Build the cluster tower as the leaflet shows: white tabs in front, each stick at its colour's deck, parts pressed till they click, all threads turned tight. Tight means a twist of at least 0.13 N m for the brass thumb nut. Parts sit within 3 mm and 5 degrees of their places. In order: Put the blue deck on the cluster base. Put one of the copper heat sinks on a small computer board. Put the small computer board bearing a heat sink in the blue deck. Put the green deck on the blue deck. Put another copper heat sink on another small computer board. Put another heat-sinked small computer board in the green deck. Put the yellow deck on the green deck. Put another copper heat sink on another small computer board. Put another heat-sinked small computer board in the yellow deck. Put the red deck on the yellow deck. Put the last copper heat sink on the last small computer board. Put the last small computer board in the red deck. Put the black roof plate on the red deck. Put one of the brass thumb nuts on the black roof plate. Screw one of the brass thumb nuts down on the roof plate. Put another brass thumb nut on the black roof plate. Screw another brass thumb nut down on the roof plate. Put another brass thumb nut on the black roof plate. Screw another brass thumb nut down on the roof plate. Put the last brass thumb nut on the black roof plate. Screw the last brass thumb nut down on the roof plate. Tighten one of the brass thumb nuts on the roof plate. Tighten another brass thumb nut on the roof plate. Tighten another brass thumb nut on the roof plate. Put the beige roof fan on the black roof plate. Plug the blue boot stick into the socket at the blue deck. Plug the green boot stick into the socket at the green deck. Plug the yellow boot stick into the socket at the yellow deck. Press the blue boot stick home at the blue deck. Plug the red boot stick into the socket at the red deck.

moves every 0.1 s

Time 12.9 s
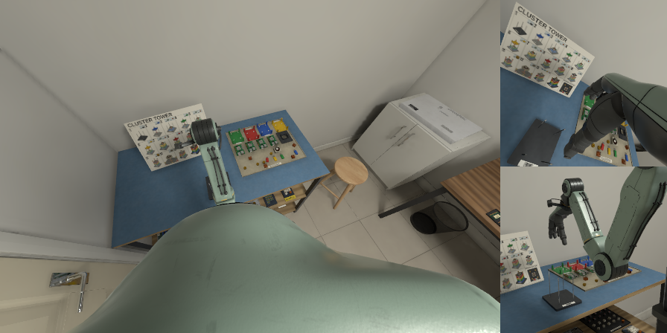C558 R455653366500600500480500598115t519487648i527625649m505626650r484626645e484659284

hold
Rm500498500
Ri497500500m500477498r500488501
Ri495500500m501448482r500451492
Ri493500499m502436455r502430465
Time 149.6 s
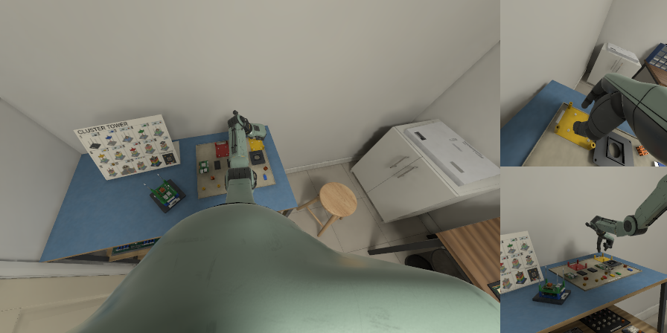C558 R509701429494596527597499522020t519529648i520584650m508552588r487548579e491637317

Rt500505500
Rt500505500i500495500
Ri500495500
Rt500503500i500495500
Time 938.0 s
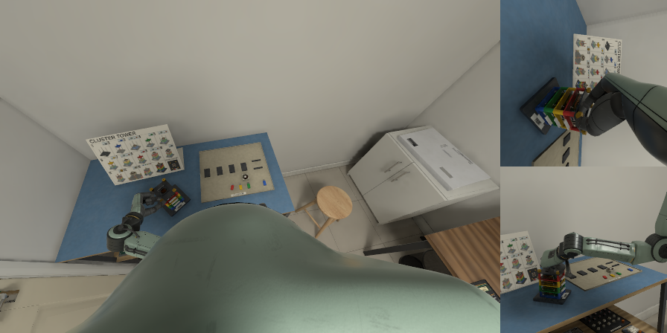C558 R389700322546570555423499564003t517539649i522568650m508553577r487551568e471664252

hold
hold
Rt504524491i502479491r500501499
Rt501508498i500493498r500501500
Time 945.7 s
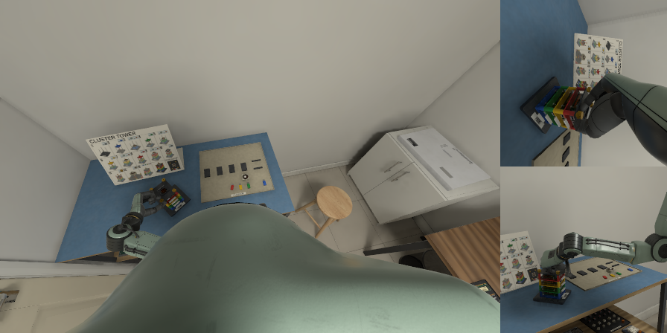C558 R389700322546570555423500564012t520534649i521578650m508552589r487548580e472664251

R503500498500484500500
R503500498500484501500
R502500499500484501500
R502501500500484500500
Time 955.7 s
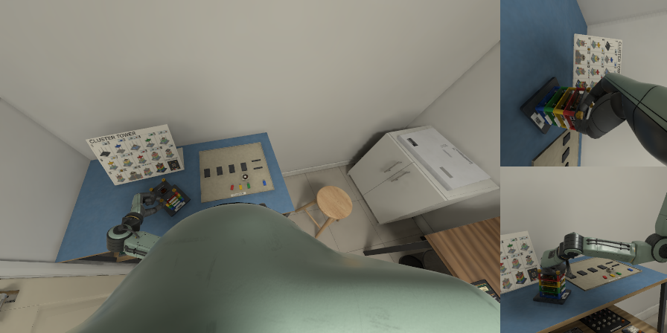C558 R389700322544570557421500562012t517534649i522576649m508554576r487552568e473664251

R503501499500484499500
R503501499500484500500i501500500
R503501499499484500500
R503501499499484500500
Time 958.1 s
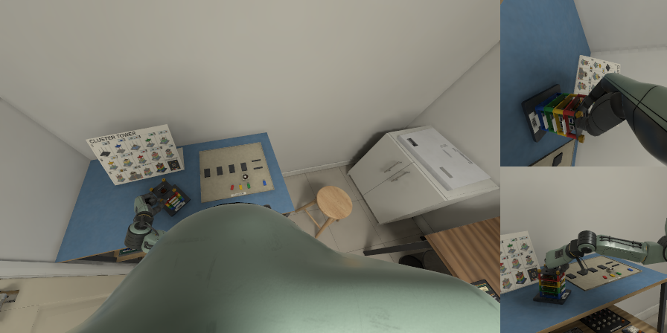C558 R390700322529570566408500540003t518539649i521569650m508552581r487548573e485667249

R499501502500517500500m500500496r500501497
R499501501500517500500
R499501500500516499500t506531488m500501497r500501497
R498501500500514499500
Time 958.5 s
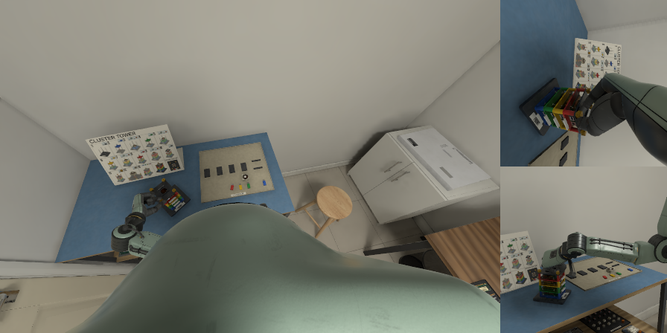C558 R389700322543569558420499561003t517539649i522569650m508553577r487550569e475665251

R499500500499508499500
R500500499499503499500t507531488i505471487m500501499r500502498
hold
hold
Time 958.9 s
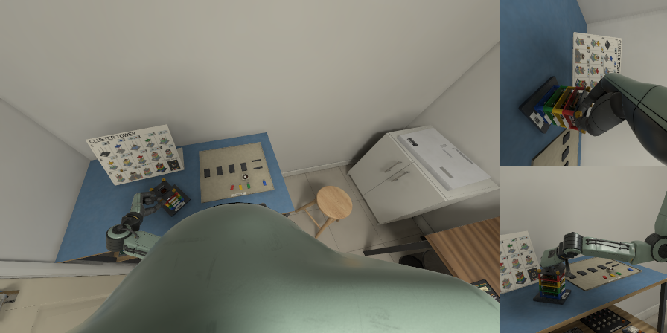C558 R389699322546569555424499565003t518539649i523569650m508554576r487552567e471664251

Rt505524492i502478491
Rt502508498i500492497
Rt500499500i501500500
Ri501501500
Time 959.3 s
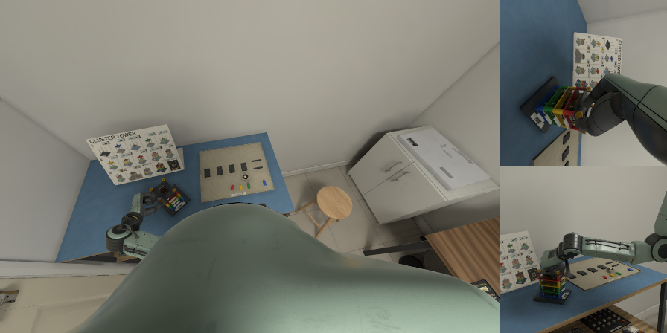C558 R389699322546569555424500565005t517538649i522570650m508554576r487552567e471664252

Rt501500500
Rt500499500i500500499
Rt500497500i500501500
Rt501494500i500507500m500498503r500498504
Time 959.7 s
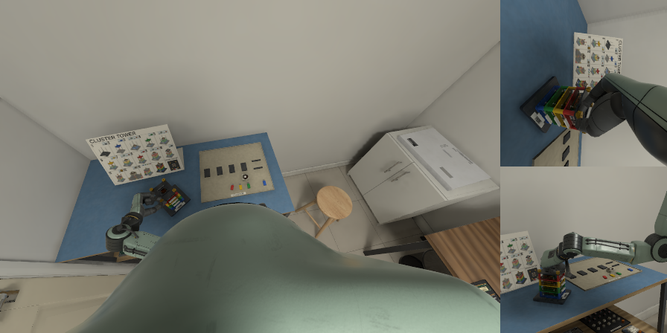C558 R389699322547569555424500565009t517536649i522572650m508554576r487552567e471664252

Rt502497500i499508500m500499504r500497507
Rt502500500i499508500m500499509r500497509
R500501501i498505500m500499509r500499507
Rm500498505r500500505
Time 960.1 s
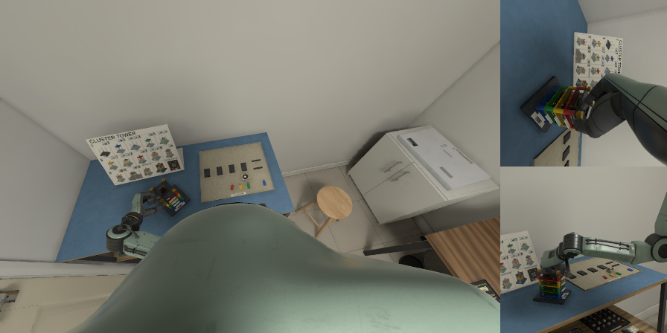C558 R389700322547569555424500565013t519534649i520581650m509552586r487549577e471664252

Rm499500503r500500503
Ri499499500m499501502
hold
R500500500500499500500i500497500m500501502
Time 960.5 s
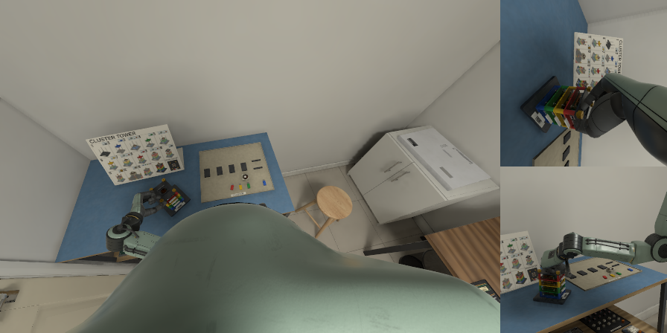C558 R389700322546570555424500564013t519534649i520581650m508552588r487549579e471664252

R500500499500494500500
R501500498500489500500i500497500
R503500498500486500500
R503500499500486501500i500498500
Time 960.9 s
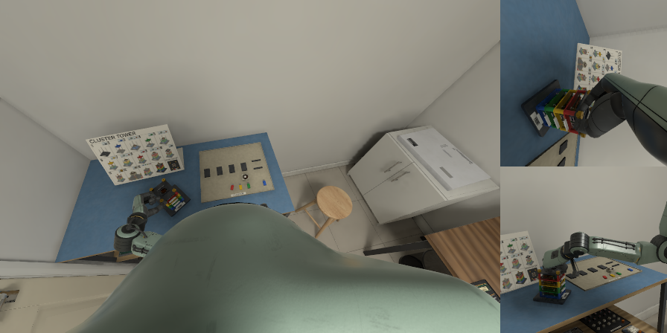C558 R389700322537570562414500551012t519534649i520578650m508553589r487549579e477666250

R502500499500486501500
R502500499500488500500
R501500500501493500500
Ri500501500
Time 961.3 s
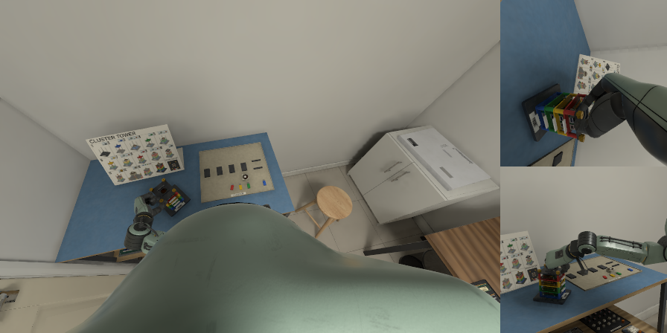C558 R390700322527569567407500538012t519534649i520577650m508553589r487549579e484667249

hold
Rt500502500i500497500
Rt500505500i500494500
Rt500505500i501494500
Rt500505500i501493500
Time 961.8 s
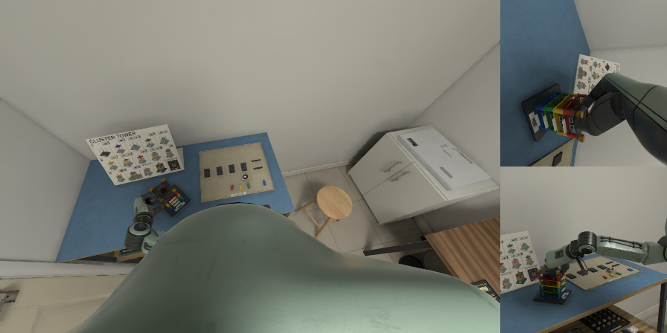C558 R390700322527569567408500538006t519538649i521573651m508553589r487549579e484667249

Rt500500499i501493500
Rt501507498i501493498
Rt502518494i503482493m500500497r500500497
Rt503529490i505473488m500500496
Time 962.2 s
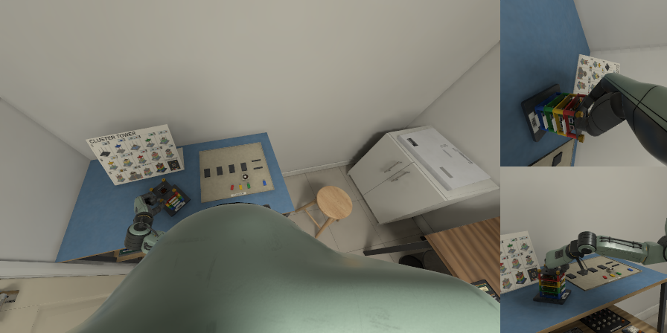C558 R390700322527569567408499538004t519539648i521570650m508553588r487549578e485667249

Rt502524492i504478491r500500496
R500500500499505500500t503525491i504477490m500500496r500500497
R498501500499511500500t503527490i504474489m500500496r500500497
R497501501500514499500t504529489i506471487m500500496r500500497
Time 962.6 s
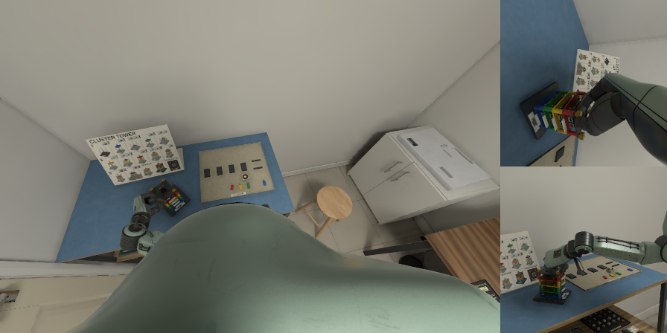C558 R389699322533569564412498548003t520539649i527569650m508553582r487549573e481666250

R498502500499515499500t503530488m500500496r500501497
R498505500499514499500t507527489i500471486m500500496r500501497
R500503500500513499500t509517493r500501497
R501502499499508500500t510518493i505474488m500500497r500501497
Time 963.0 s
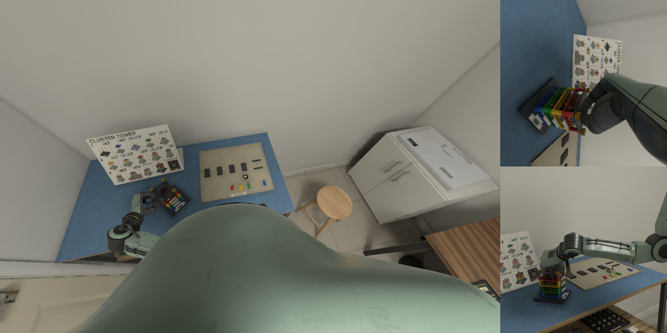C558 R389699322546569556423499564000t513552645i522565649m508553578r487550569e472664251

Rm500501497
Rr500501498
R502502497500500499500
hold
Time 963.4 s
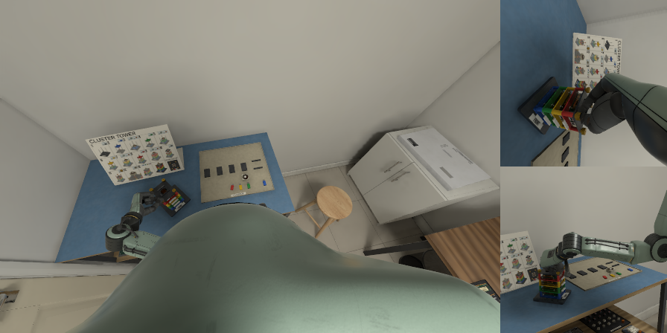C558 R389699322546569555423499564000t513552645i522565649m508554576r487551567e471664251

Rt507514495i503481492
Rt503505499i501493498
Rt500499500i501500500
Ri500500499
Rt501498500i500500499
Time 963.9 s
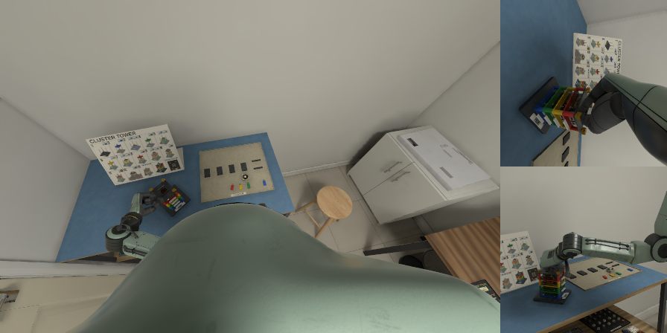C558 R389699322546569555423500564000t511552644i522569650m508554576r487551567e471664252

Rt502497500
Rt502495501i500500499
Rt504487503i499505500m500498503r500499504
Rt507482504i499508500m500499505r500497507
Rt510480505i499508501m500499509r500497508
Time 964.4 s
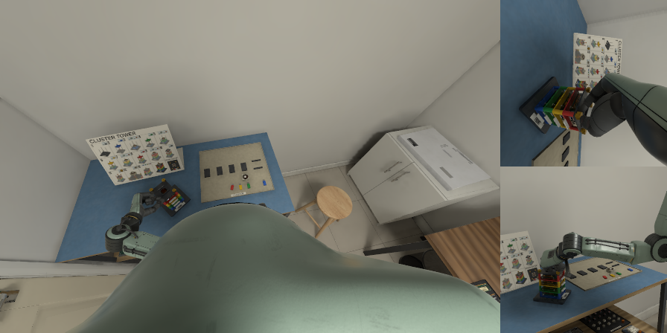C558 R389699322546569555424500564000t512544645i521574649m508553578r487549571e470664252

Rt511482505i499504501m500500508r500499507
Rt506494502m500501505r500500505
Rt500503500m500500503
Rt497506499m500500503r500500502
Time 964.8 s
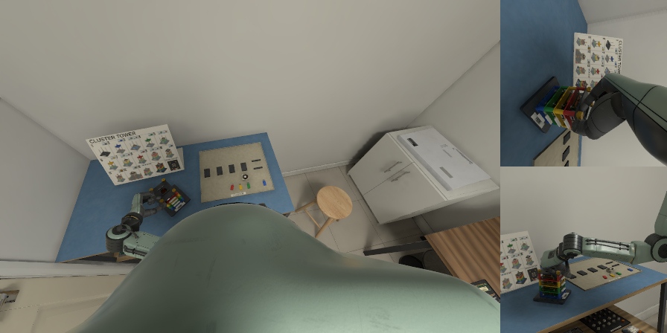C558 R389700322546569555424500564017t522529649i520578650m508553586r487548578e471664252

Rt497505500
Rt498503500m500500502
hold
hold
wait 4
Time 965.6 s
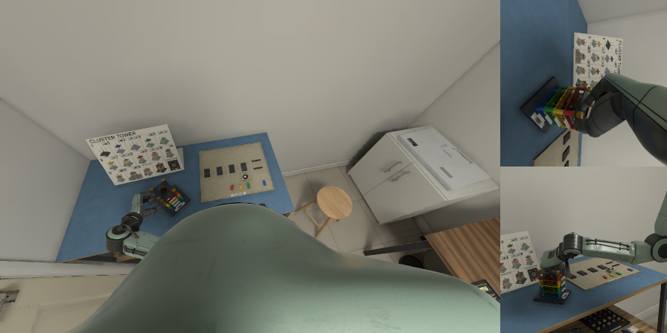C558 R389700322546569555424500564012t519535649i520578650m508552589r487548579e471664252

hold
hold
hold
hold
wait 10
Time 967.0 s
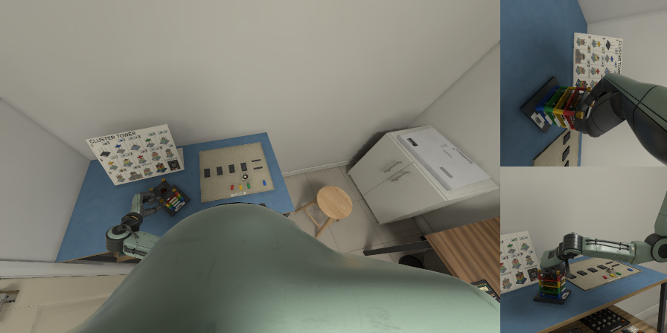C558 R389700322546569555424500564012t519535649i520578650m508552589r487548579e471664252

hold
hold
hold
hold
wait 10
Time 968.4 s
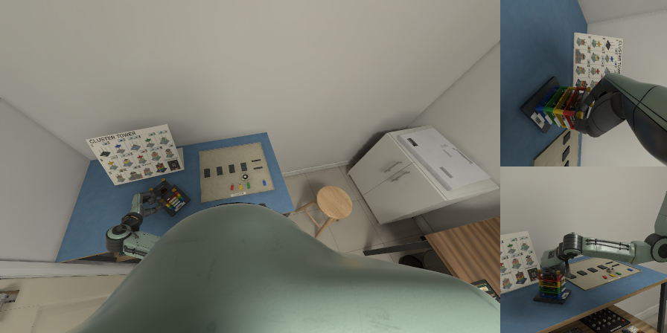C558 R389700322546569555424500564012t519535649i520578650m508552589r487548579e471664252

hold
hold
hold
hold
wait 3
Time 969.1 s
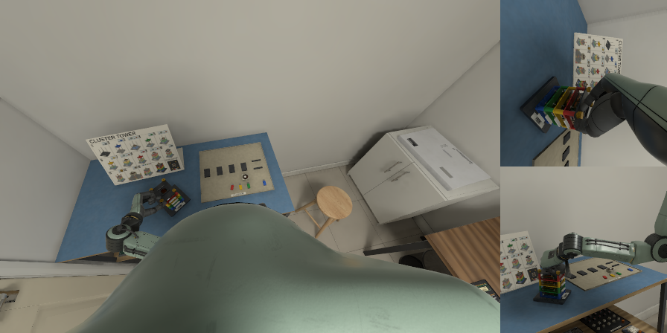C558 R389700322546569555424500564012t519535649i520578650m508552589r487548579e471664252

hold
hold
hold
hold
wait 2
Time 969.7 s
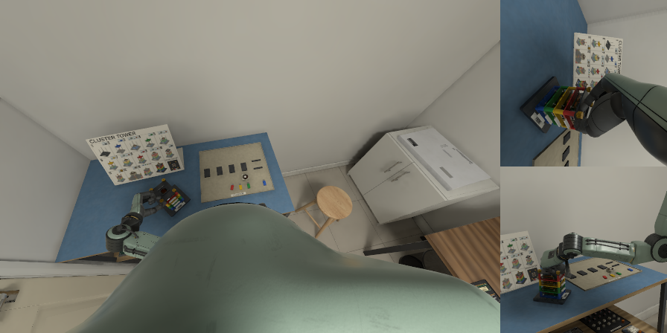C558 R389700322546569555424500564012t519535649i520578650m508552589r487548579e471664252

hold
hold
hold
hold
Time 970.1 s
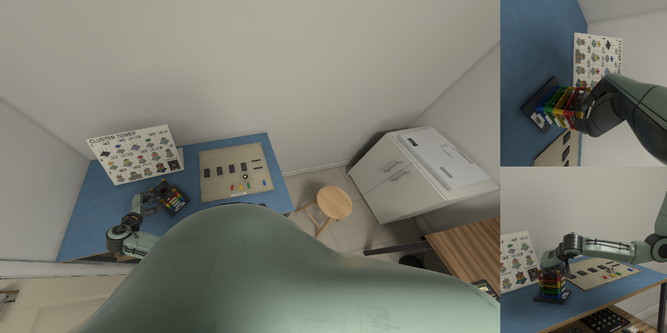C558 R389700322546569555424500564012t519535649i520578650m508552589r487548579e471664252

hold
hold
hold
hold
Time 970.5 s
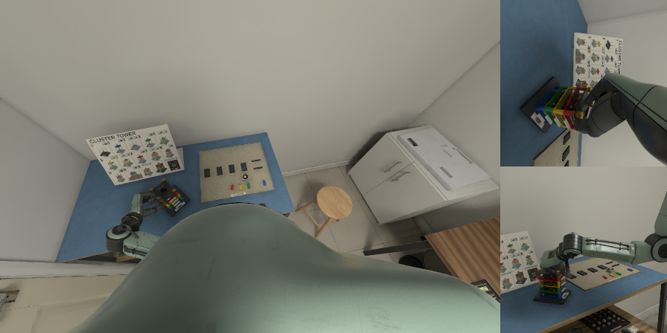C558 R389700322546569555424500564012t519535649i520578650m508552589r487548579e471664252

hold
hold
hold
hold
hold
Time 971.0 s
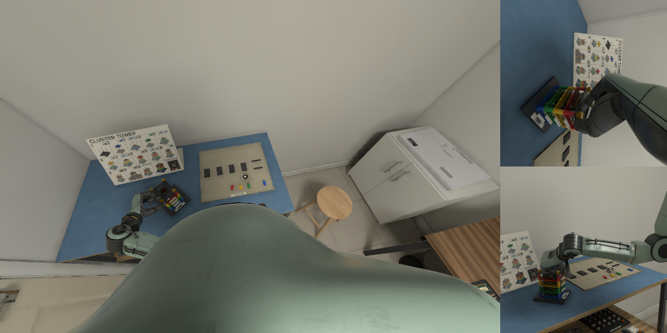C558 R389700322546569555424500564012t519535649i520578650m508552589r487548579e471664252

hold
hold
hold
hold
